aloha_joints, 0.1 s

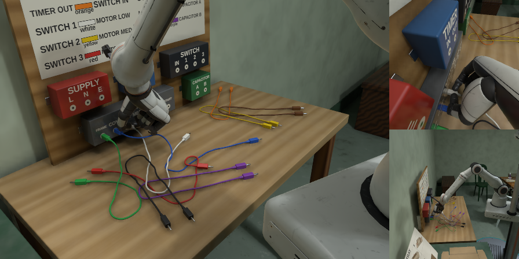R joints -25 46 94 130 -33 -11, 742 233 48, 39 41 -82, 32 -90 -30, 0, tips 23 52 154, 26 80 157, 10 64 89, -14 62 79, -31 60 72. Torso joints 576. Base. Camera -104 423 497, 79 -37 -48, -44 -90 -4
[-0.440, 0.805, 1.644, 2.271, -0.583, -0.198, 0.00, 0.023, 0.052, 0.154, 0.026, 0.080, 0.157, 0.010, 0.064, 0.089, -0.014, 0.062, 0.079, -0.031, 0.060, 0.072, 0.576, 0.000, 0.000, 0.000]

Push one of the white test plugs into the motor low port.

[-0.444, 0.814, 1.620, 2.284, -0.586, -0.214, 0.00, 0.028, 0.073, 0.143, 0.031, 0.057, 0.143, 0.010, 0.064, 0.089, -0.014, 0.062, 0.079, -0.031, 0.059, 0.072, 0.576, 0.000, 0.000, 0.000]
